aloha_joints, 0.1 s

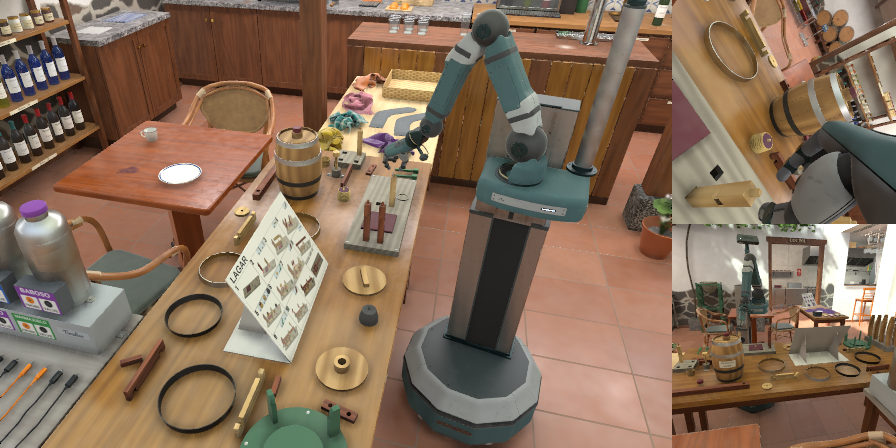R joints 104 23 139 -24 -31, -49 -425 191, -34 -7 -94, 19 -98 0, 16, tips 15 25 124, 15 69 125, 6 44 74. Torso joints 758. Base. Camera 1485 41 1049, -75 -34 -57, -42 91 0
[1.812, 0.408, 2.428, -0.420, -0.546, 0.17, 0.015, 0.025, 0.124, 0.015, 0.069, 0.125, 0.006, 0.044, 0.074, 0.758, 0.000, 0.000, 0.000]

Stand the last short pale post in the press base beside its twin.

[1.805, 0.418, 2.405, -0.404, -0.539, 0.19, 0.015, 0.022, 0.124, 0.015, 0.072, 0.125, 0.006, 0.043, 0.074, 0.758, 0.000, 0.000, 0.000]
